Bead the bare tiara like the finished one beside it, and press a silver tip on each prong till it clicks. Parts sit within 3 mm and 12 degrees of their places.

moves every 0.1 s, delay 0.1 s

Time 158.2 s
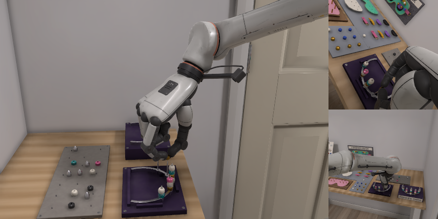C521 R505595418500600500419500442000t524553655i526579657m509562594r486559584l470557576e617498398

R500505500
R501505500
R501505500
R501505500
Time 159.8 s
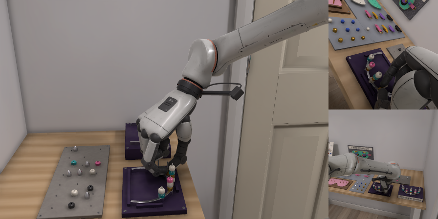C521 R505605418500600500419500442000t524553655i527578657m509562594r486559585l470557577e614499400

Rt500499500i500501500
R500500500t500498500i500502500
Rt500497500i500503500
Rt500497500i500503500
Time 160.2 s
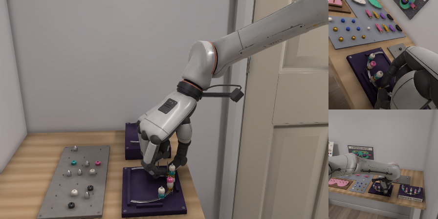C521 R505605418500600500419500442000t524552655i526580657m509562595r486559585l470557577e614499400

Ri499504500m500500503r500499502l500499502
Rm500499506r500498504l501498504
R501495500m500499508r500498506l501498504
R501488500m500500503r500499506l501499504
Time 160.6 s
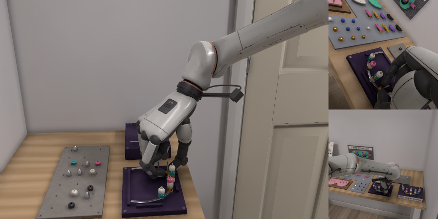C521 R505605418500600500419500442002t524549655i526584657m509562599r486558588l470556579e614499400

R500480500m499500503r500500503
R498475500m499500503r500500503l500500502
R488476502m500500503l500500502
R472482504m500501503
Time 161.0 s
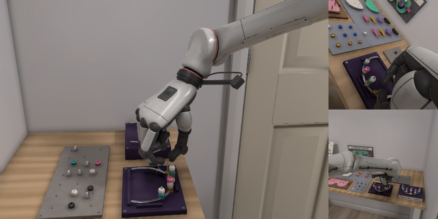C521 R504596418499600500419500442002t524549655i526585657m509561603r486557593l470555583e616498399

R458492506
R450500507
R449506507
R448509508
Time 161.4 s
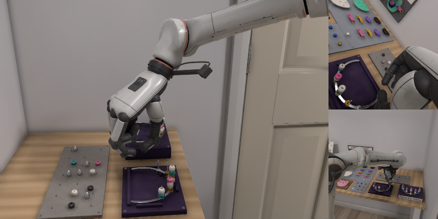C521 R485594421501600500419501442003t524549655i526585657m509562605r486557594l470555584e603502404

R450513508
R453516507
R463518505
R479516503
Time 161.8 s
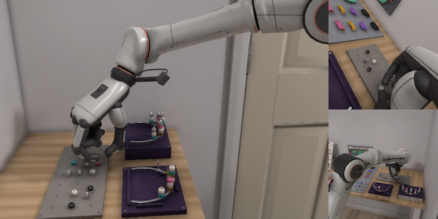C521 R464600425502600500419501442003t524549655i526585657m509562605r486557594l470555584e583511411

R491511501500501502500
hold
hold
hold
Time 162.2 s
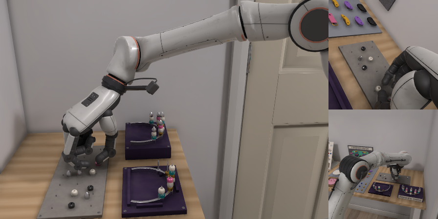C521 R460604425501600500418500442003t524549655i526585657m509562605r486557594l470555584e577515413

R501499500
R501500500
R500504497
R498508494
R499508495
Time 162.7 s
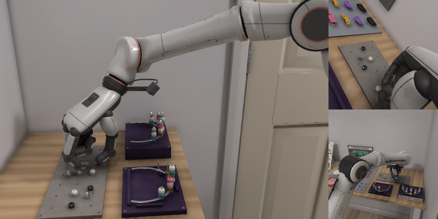C521 R459605425500600500418500442003t524549655i526585657m509562605r486557594l470555584e577515412

R500505498t500503500i500497500
R501503499t500505500i500495500
Ri500494500
Rt500504500i500494500
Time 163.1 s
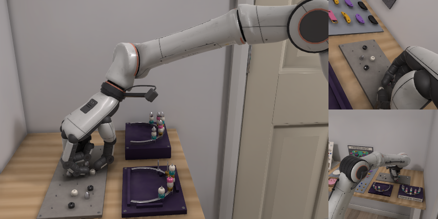C521 R459608424500600500418500442000t524551655i526583657m509562605r486557594l470555584e576516412

R501499500t500499499i500498499
Rt501502498i501497497m500500498r500500499l500501499
Rt501504497i501495496m500499495r500500496l501501497
R501498500t501506497l501501496
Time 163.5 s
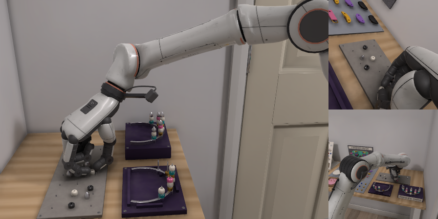C521 R459609424500600500418500442000t524552655i526580657m509562605r486557593l470555584e576516412

R501493500i501495498m500500495r500500496l501501496
R502487500m500500495r500500496l501501496
R509481499t501504498i501497498r500500496
R518477499t501503499i500498499m500500496r500501496l500501497
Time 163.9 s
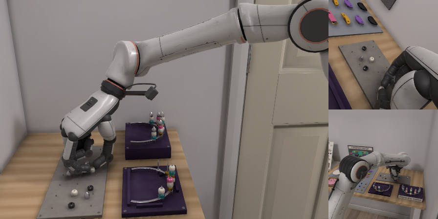C521 R459606424500600500418500442000t524552654i526580657m509562598r486557588l470557579e577515412

R530477498m500501497r499501497
R540480496
R546484495i500497499m500501498r499502498
R547486495t501504498i501496498m500501498r500502498l500501499
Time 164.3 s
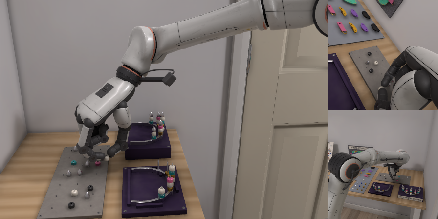C521 R470597423499600500418499443000t524552654i526580657m509562594r486558584l470558576e589508409

R548488495500499499500t501505498m500501497r500501497l500501498
R548491496i501495498m500501497r500501497l500501497
R546494496t501506497i501495497r500501497
R541497496m500500498
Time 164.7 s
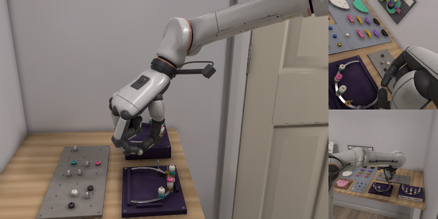C521 R491592420498600500418499442000t525552655i526580657m509564591r486559582l469559574e607500403

R528501497i501494497m500500499r500501499
R516504498t501507497
R507504499
R503501500
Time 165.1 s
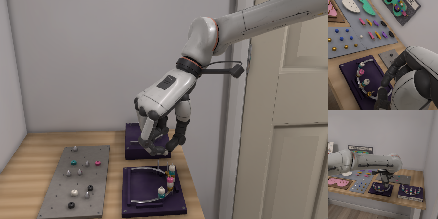C521 R504592419499600500419499442000t525552655i526580657m509564589r486560580l469559573e617498398

hold
hold
hold
R500501498
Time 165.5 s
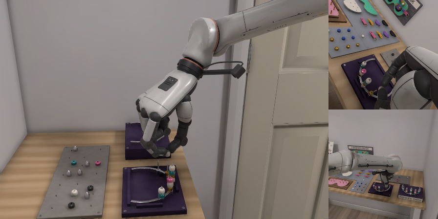C521 R504592419500600500419500442000t525552655i526580657m509564589r486561580l469559573e617498398

R501503497
R501505497
R501505499
R500505500
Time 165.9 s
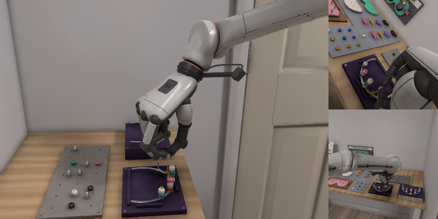C521 R504594418500600500419500442000t525552655i526580657m509564589r486561580l469559573e617498398

R500504500
R500504500
R501504500
R501505500t501505498i501495498r499501499
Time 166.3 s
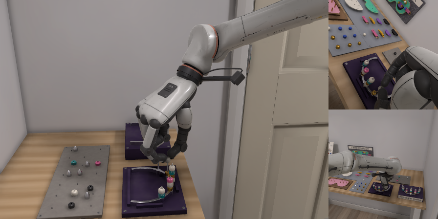C521 R504596418500600500419500442000t525553654i526580657m509564589r486561580l469559573e616498399

R500505499t500503498i500497499r499501500
R500505499i500498499m500500502r500500502l501499501
R501505499i500498499m500499503r500499502l501499502
R501505499r500499502
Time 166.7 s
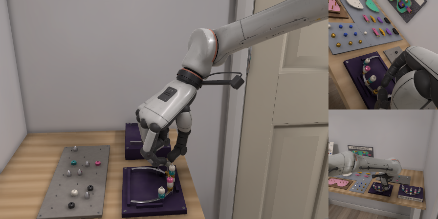C521 R504599418500600500419500442000t524552654i526579657m509564590r486561581l469558573e616498399

R500505499m500499503r500499502l501500502
R500504500t501503499
R500504500t501504499
R501505500t501503499
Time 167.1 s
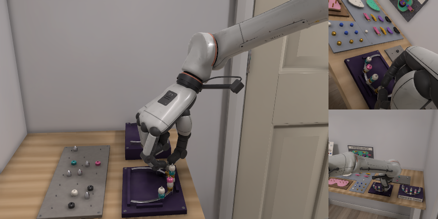C521 R504601418500600500419500442000t524552654i526580657m509562593r486560583l469558575e615498399

R501505499
R500503499t500501500i500499500
Rt500499500i500501500
R500501500t500498500i500502500
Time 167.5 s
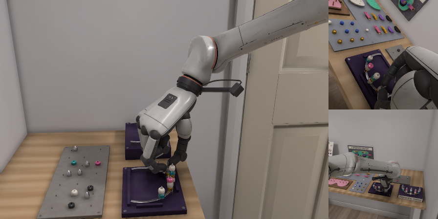C521 R504603418500600500419500442000t524552655i526579657m509562594r486560583l469558575e614499400

Rt500498500i500503500
Rt500497500
hold
Rt500499500i499502500m500499503r500499502l500499502
R501494500m500499507r500500504l501497504
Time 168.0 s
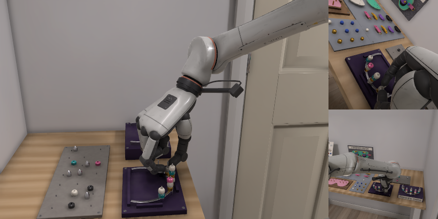C521 R504603418500600500419500442002t524549655i526582657m509562594r486560583l469558575e614499400

R501487500m500500508r500501505l501498504
R498483501m500500507r500501505l501498504
R495484502500499500500m500500503r500500503
R483489506500496500500m499500503r499500503l500500503
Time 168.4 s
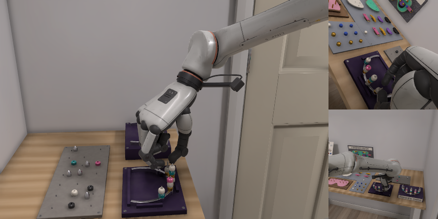C521 R504599418500600500419500442003t524549655i525585657m509561602r486560589l470555580e615498399

R469495512500493500500r500499502l500500502
R458502516500492499500r500499502l500500502
R454505518500491500500m500501501l500500502
R452507519500490501500m500501501r500499501
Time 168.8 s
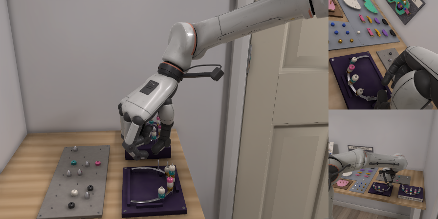C521 R492596423501600500424500435003t524549655i525585657m509561604r486559592l470555583e603502405

R451509519500490501500r500499501
R454511517500491501500r500499501
R456512517500492501500r500499501
R468511513500494501500
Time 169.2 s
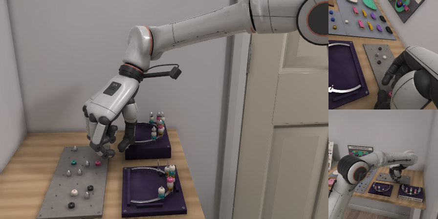C521 R471600432501600500435501424003t524549655i525585657m509562605r486558593l469555585e579515416

R480510507500496501500i501499500
R492505503501498502500
R498501501
Ri499500500
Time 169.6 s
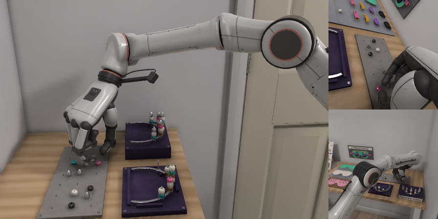C521 R461605436501600500441501420003t524549655i526585657m509562605r486557594l469555585e568526421

hold
hold
hold
R502498499
hold
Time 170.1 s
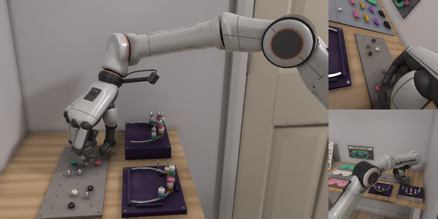C521 R460605436500600500440500420003t524549655i525585657m509562605r486557594l469555585e568525421

R501498499
R501498499i501499499
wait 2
R501504495
R500509492i499500500
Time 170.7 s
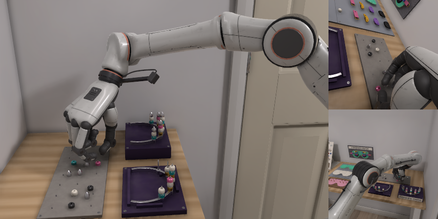C521 R460605436500600500440500420003t524549655i526584656m509562605r486557594l469555585e569525421

R500509494
R501505498t501503500i500498500
R502503500t500505500i500495500
hold
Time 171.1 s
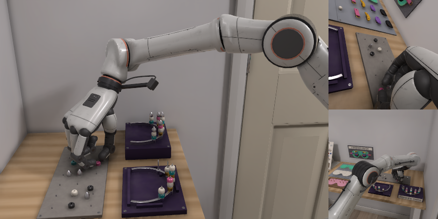C521 R460608433500600500440500420002t524549655i526584656m509562605r486557594l469555585e568525420

Rt500499500i500495500
Ri500495500
Rt500501499i500499499
Rt501505498i501497498m500500498r500500498l501501498
